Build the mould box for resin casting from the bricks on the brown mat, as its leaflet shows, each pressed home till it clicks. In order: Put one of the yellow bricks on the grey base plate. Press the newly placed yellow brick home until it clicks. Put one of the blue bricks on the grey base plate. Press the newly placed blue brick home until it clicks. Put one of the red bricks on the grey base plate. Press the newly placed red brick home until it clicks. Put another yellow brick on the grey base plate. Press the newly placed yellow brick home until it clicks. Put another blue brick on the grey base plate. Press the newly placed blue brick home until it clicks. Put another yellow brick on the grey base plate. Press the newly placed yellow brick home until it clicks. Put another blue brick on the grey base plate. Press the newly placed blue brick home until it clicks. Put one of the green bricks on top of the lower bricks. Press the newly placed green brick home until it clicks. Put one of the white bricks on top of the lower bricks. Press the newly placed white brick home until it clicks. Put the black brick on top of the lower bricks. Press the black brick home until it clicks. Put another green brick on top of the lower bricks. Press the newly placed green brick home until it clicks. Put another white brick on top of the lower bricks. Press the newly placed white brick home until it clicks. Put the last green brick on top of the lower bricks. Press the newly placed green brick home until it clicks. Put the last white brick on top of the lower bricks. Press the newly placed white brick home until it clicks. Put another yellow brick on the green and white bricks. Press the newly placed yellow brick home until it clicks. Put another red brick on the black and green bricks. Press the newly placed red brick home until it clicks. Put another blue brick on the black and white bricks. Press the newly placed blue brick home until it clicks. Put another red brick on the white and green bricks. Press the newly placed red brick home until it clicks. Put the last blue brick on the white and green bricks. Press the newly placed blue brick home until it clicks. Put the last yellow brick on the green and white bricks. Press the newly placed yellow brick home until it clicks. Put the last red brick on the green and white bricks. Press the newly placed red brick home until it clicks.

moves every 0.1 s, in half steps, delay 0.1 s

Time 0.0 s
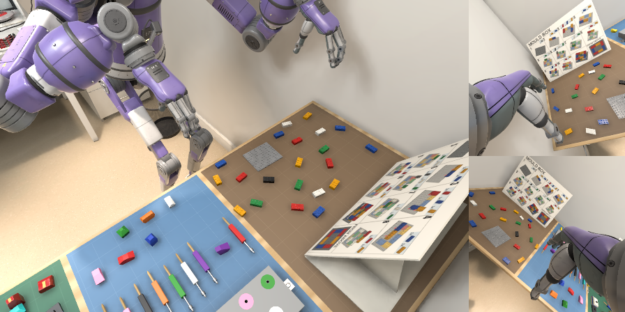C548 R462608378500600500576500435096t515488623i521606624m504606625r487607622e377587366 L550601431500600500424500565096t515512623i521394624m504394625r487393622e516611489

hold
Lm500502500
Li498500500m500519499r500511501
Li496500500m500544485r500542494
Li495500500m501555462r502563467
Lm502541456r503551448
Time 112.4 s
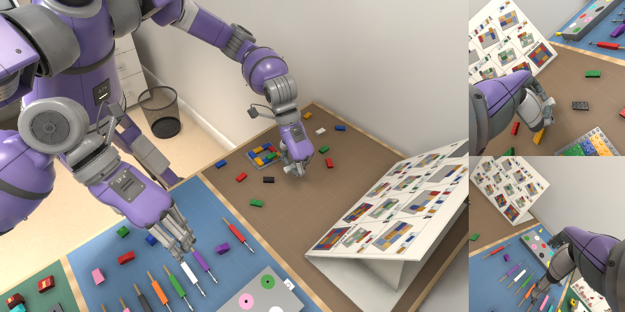C548 R464608308500600500586500449096t515488623i521606624m504606625r487607622e383587282 L530655376501600500452500588004t518468607i519442609m506456567r490460559e497608466

L425512557500494502500m500500497r500499498
L448514539
L465514525
L484510512m500499499r499499499
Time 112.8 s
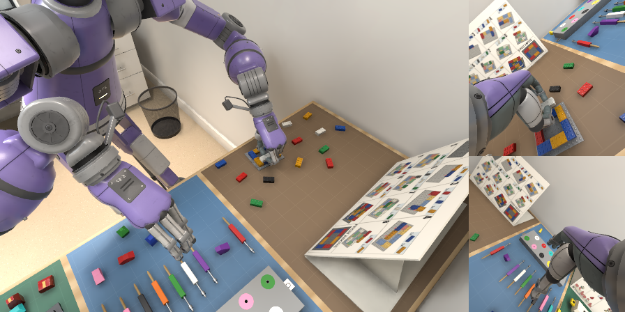C548 R464608308500600500586500449096t515488623i521606624m504606625r487607622e383587282 L516657386500600500449500586004t518468607i518442609m506456564r490458557e489606480

L495506505e501494506
Le504494501
hold
L500500500500498500500
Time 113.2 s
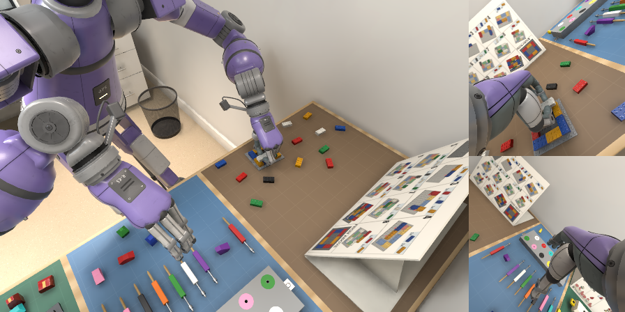C548 R464608308500600500586500449096t515488623i521606624m504606625r487607622e383587282 L515658387500600500449500586004t518468607i518442609m506455563r489457556e488605482

hold
hold
L500508498
L500514498500498500500
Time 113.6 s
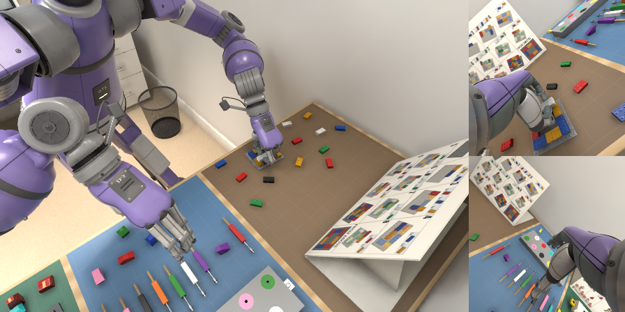C548 R464608308500600500586500449096t515488623i521606624m504606625r487607622e383587282 L515658387500600500449500586004t518468607i518442609m506455563r489457556e488605482

L502514500
L505510503
L503510503
L500508502
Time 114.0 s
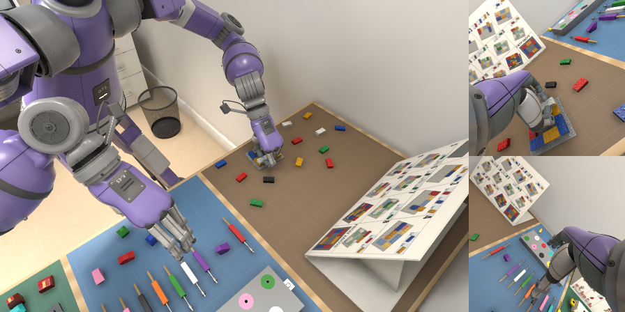C548 R464608308500600500586500449096t515488623i521606624m504606625r487607622e383587282 L515661387500600500448500585004t518468607i518442609m506455563r489457556e487606482

L500508500
L500506500
L500500500
L500494500
L500492500
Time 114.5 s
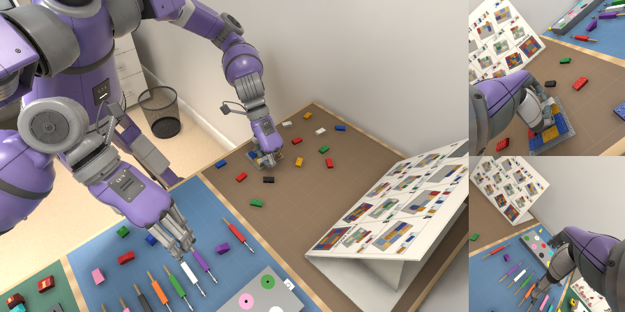C548 R464608308500600500586500449096t515488623i521606624m504606625r487607622e383587282 L515661387500600500448500585004t518468607i518442609m506455563r489457556e487606482

hold
hold
hold
L500504500t500495498i501508496
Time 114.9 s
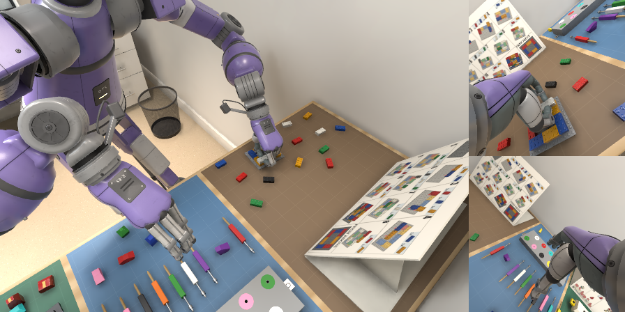C548 R464608308500600500586500449096t515488623i521606624m504606625r487607622e383587282 L515660387500600500448500585004t518468607i518442609m506455563r489457556e488606482

L500508500t500498499i500503499
Lt500501500i500499500
L500498500t500502500
L500484500t500503500i500498500
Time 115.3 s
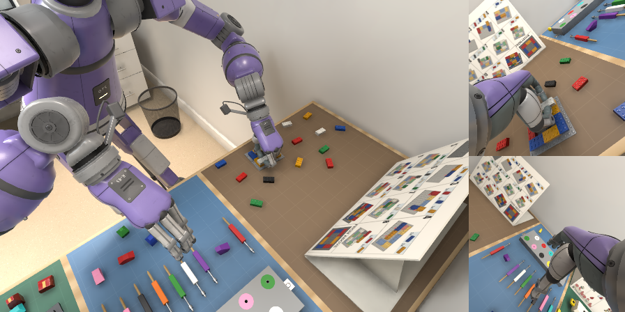C548 R464608308500600500586500449096t515488623i521606624m504606625r487607622e383587282 L515661387500600500448500585005t518468607i518441609m506455563r489457556e487606481

L500474500t500503500i500498500
L500480500t500503500i500497500
L500490500t500501500i500496499m500501505r500501504
Lt500499500m500500506r501501505
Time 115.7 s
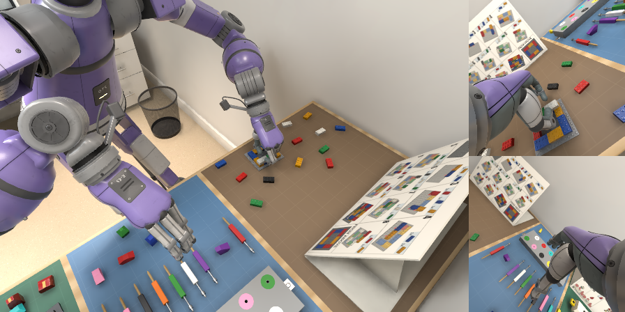C548 R464608308500600500586500449096t515488623i521606624m504606625r487607622e383587282 L515657387500600500448500585011t518472607i518438609m506455563r489457556e488605482

Lm500500506r501501505
L500502500500506500500t499497499i500504499m500500507r501501507
L498502499500542500500i500502499r500501505
L498502499500580500500i500502500
